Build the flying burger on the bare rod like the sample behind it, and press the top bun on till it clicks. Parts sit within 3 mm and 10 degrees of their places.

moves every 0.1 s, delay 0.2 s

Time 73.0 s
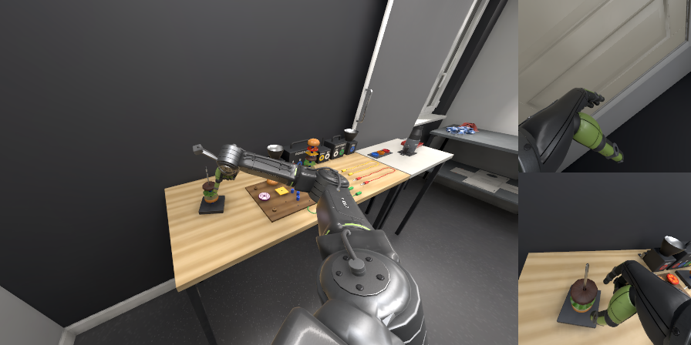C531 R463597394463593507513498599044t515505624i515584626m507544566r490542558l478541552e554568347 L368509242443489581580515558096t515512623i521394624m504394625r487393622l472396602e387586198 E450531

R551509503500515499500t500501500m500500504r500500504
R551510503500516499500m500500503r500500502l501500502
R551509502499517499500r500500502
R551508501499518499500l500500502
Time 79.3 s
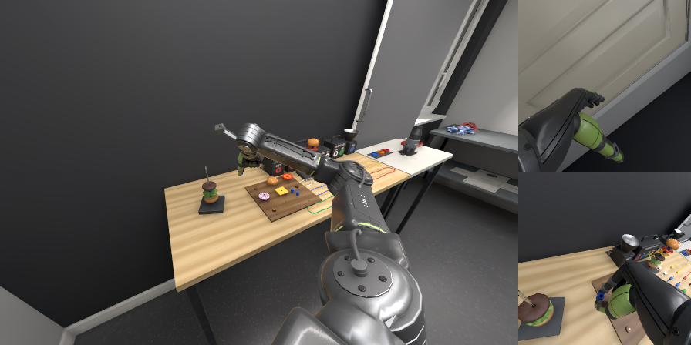C531 R478580397468594512530498595005t515528625i517551626m507543570r490541562l479539557e554563348 L368509242443489581580515559096t515512623i521394624m504394625r487393622l472396602e386586198 E450531

R457474496500490501500
R459477495501491500500
R469484496501494500500
R479490497500497501500
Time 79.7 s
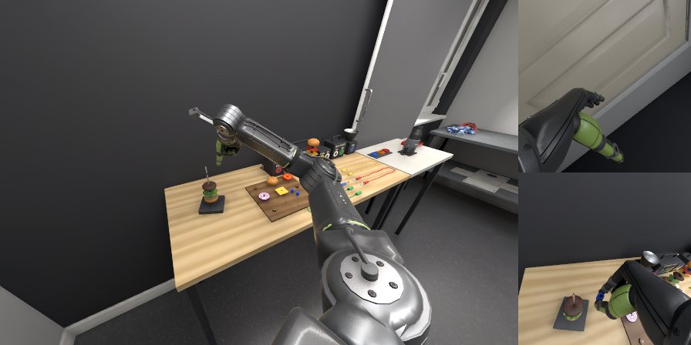C531 R458569395467594506513499599005t515528625i517551626m507543570r490541562l479539557e536562351 L368509242442489581580515559096t515512623i521394624m504394625r487393622l472396602e387586198 E450531

R490494498
hold
R501499499501500500500
hold
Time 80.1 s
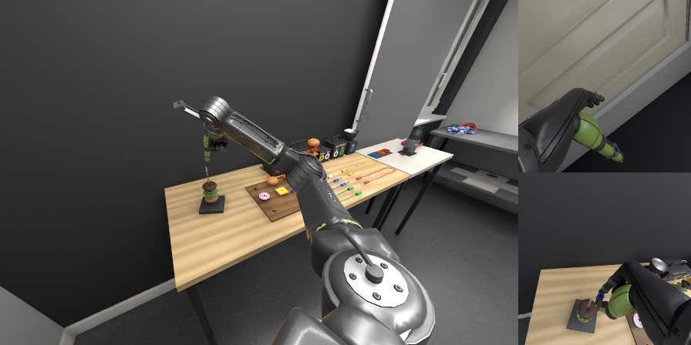C531 R453567395466594505511499599005t515528625i517551626m507543570r490541562l479539557e531561352 L368509242443489581580515559096t515512623i521394624m504394625r487393622l472396602e387586198 E450531

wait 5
R501499499
hold
hold
hold
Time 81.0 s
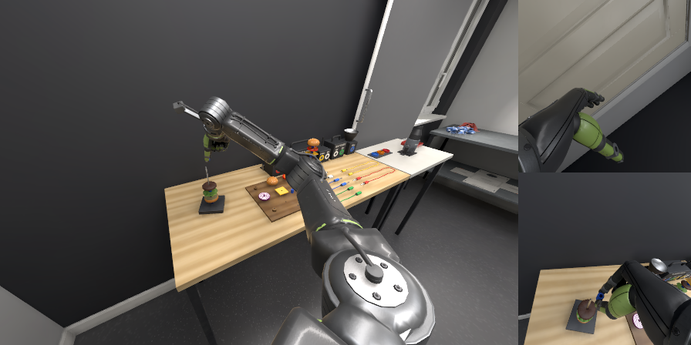C531 R453567395466594505510498599005t515528625i517551626m507543570r490541562l479539557e531561352 L368509242443489581580515559096t515512623i521394624m504394625r487393622l472396602e387586198 E450531

R497501500
R493504501
R491506501
R493507501
R496508500
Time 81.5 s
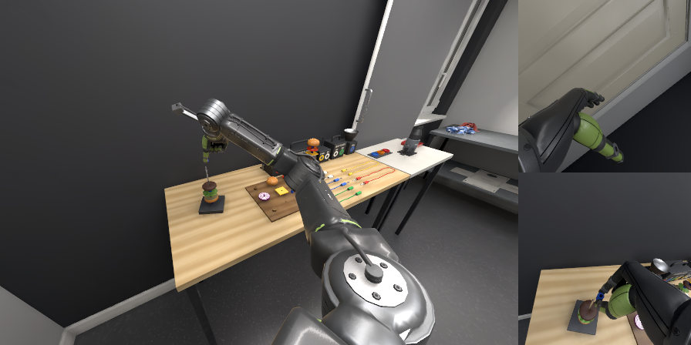C531 R450569395466594505510498599005t515528625i517551626m507543570r490541562l479539557e529562352 L368509242443489581580515559096t515512623i521394624m504394625r487393622l472396602e387586198 E450531

R499509499
R500507499
R501505499
R501504499e503500500
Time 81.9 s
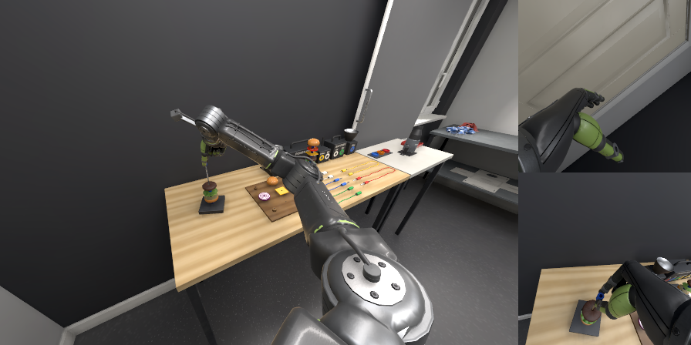C531 R449573396466594505510498599005t515528625i517551626m507543570r490541562l479539557e529564352 L368509242443489581580515559096t515512623i521394624m504394625r487393622l472396602e387586198 E450531

R501503499e504499500
hold
hold
R500498499
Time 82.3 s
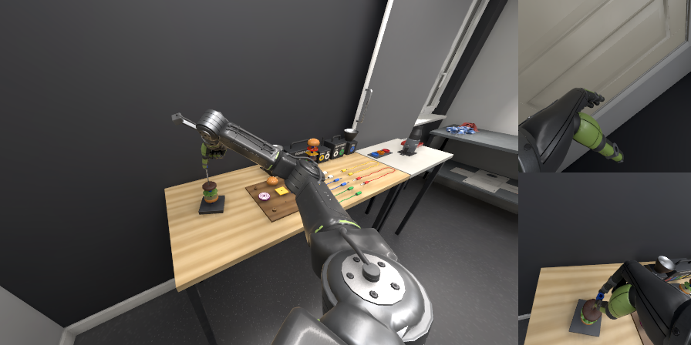C531 R449575396466594505510498599005t515528625i517551626m507543570r490541562l479539557e530564352 L368509242443489581580515559096t515512623i521394624m504394625r487393622l472396602e387586198 E450531

hold
R500500499
R501505498
R502511498
R501518499
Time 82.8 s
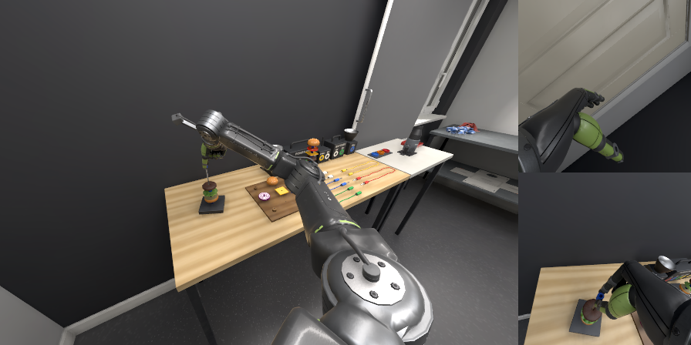C531 R449576396466594505510498599005t515528625i517551626m507543570r490541562l479539557e531564352 L368509242443489581580515559096t515512623i521394624m504394625r487393622l472396602e387586198 E450531

R501523499
R500527498
R501527498
R501522499
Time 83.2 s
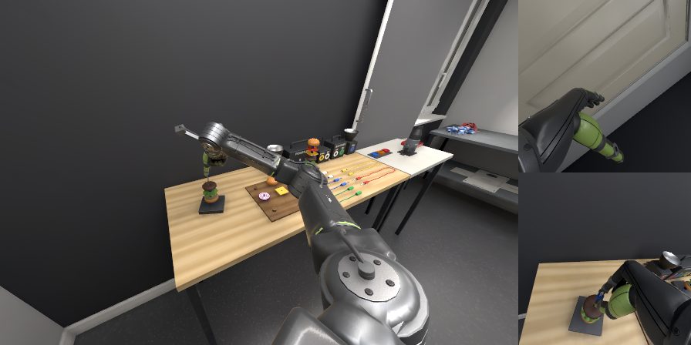C531 R449586396466594505510498599005t515528625i517552626m507543570r490541562l479539557e533569351 L368509242443489581580515558096t515512623i521394624m504394625r487393622l472396602e387586198 E450531

R500515499
R500509498
R500504499
R501501499
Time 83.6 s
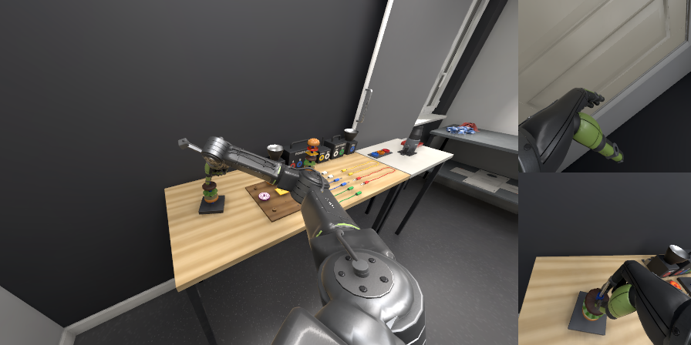C531 R449594396466594505510498599005t515528625i517552626m507543570r490541562l479539557e535572350 L368509242443489581580515559096t515512623i521394624m504394625r487393622l472396602e387586198 E450531

hold
hold
Rt500505499r500500499l500500499
R502497499t500502500
R509496498t500499500i500501500r500500501l500500501
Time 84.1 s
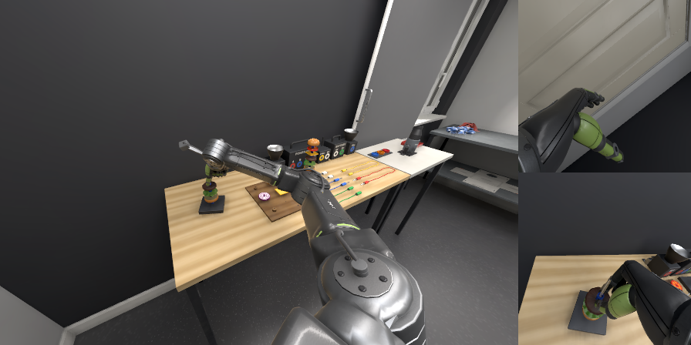C531 R449595396466594505510498599005t515528625i517552626m507543570r490541562l479539556e535572350 L368509242443489581580515559096t515512623i521394624m504394625r487393622l472396602e387586198 E450531

R518495497t500497500i499503501r500500501l500500501
R528494496t500495500i499507502
R535494497499502500500t500486499i498527501m500500502r500500501l500500501
R542499501499508500500t500477499i499533500m500500503r500500502l500500502e535490494
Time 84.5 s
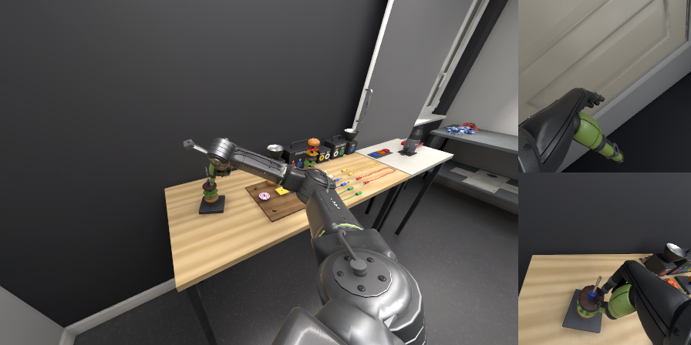C531 R457593395466594506511498599008t515525625i516553626m507543570r490541563l479539557e542571349 L368509242443489581580515558096t515512623i521394624m504394625r487393622l472396602e387586198 E450531

R547504505500513501500t500471499i500535498m500500503
R546509507500516500500t500482499i500522498m500500502r500500502
R541512508500518500500t500495500
R538512509500518500500t500503500m500500501l500500501
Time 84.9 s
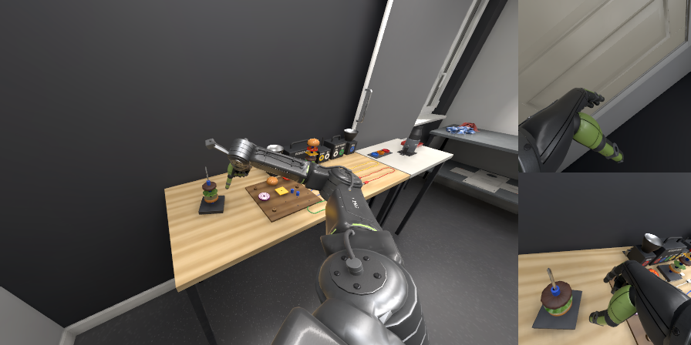C531 R476595397467594511528498596056t515496624i515591626m507543573r490540565l479539559e557567346 L368509242443489581580515558096t515512623i521394624m504394625r487393622l472396602e386586198 E450531

R536511509500518500500
R536509508500518500500
R535508506500518500500
R536508506500518500500
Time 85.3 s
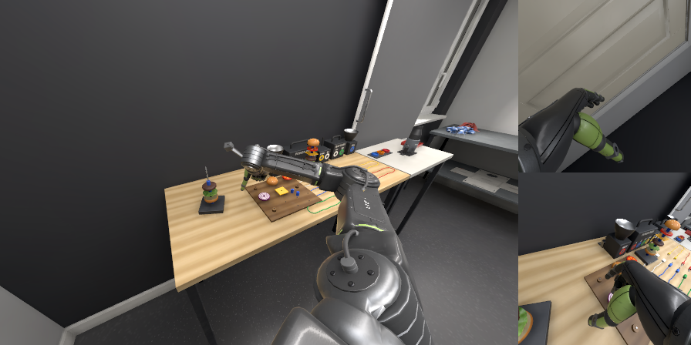C531 R492601402471594520553499585054t515499625i515594625m507543574r490540566l478539560e565565343 L368509242443489581580515558096t515512623i521394624m504394625r487393622l472396602e387586198 E450531

R537508506500518500500
R538507506500518500500
R540508506500518500500
R542509507500516500500
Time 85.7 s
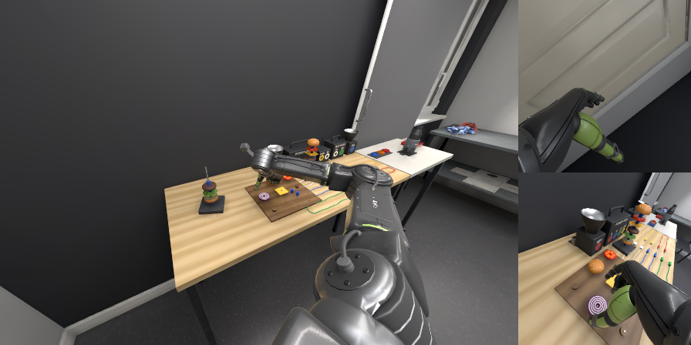C531 R511605406478593528576499565054t515500625i515594625m507543574r490540566l478539560e570562341 L368509242443489581580515558096t515512623i521394624m504394625r487393622l472396602e386586198 E450531

R541509508500514499500
R533507506500510499500
R522505504500506500500
R511502502501503500500
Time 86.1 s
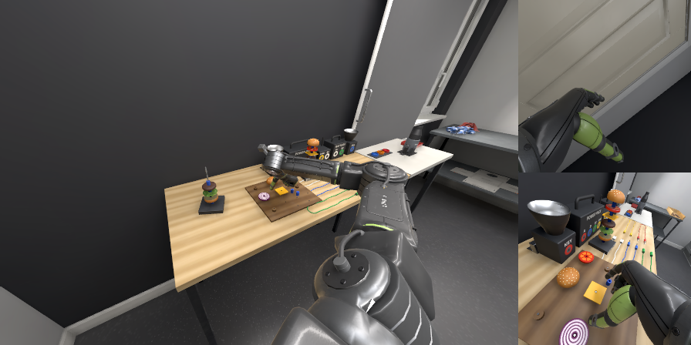C531 R526609409483593531586498550054t515500625i515594625m507543574r490540566l478539560e575558338 L368509242443489581580515558096t515512623i521394624m504394625r487393622l472396602e386586198 E450531

hold
R500498498500500500500
R499498498
hold
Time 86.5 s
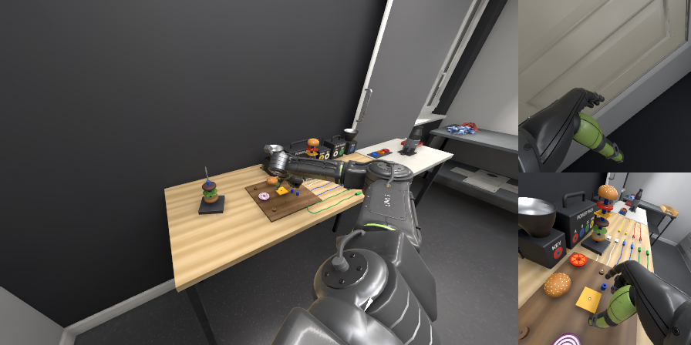C531 R529610410484593532588498548054t515500625i515594625m507543574r490540566l478539560e576557337 L368509242443489581580515558096t515512623i521394624m504394625r487393622l472396602e386586198 E450531

hold
hold
R497509505t500504500i500493500
R494520509
R494523509t500504500i500494500
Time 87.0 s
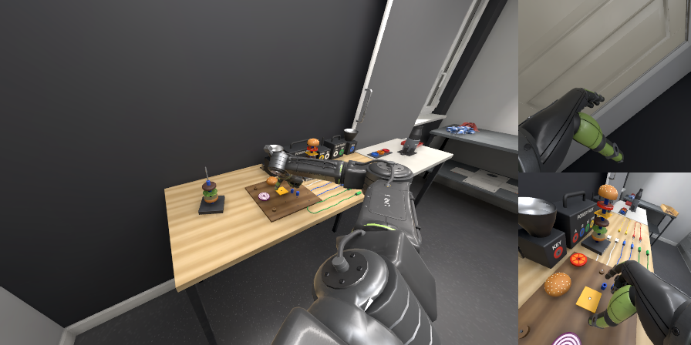C531 R528611411484593532588499548053t515500625i515592625m507543574r490540566l478539560e575558338 L368509242443489581580515559096t515512623i521394624m504394625r487393622l472396602e386586198 E450531

R496518506t500504500i500497500
R497511502t500504500
R499505499t500504500
R500503499t500503500i500495500l501500499
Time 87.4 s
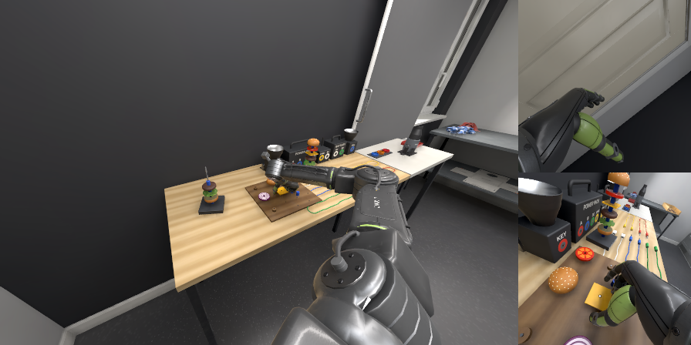C531 R526620414484593532588499548044t515506625i515586625m507543574r490540566l478539560e571563339 L368509242443489581580515558096t515512623i521394624m504394625r487393622l472396602e386586198 E450531

R500502499i500499500l501500500
R500501499
hold
hold
R500498499t500504500i500494500
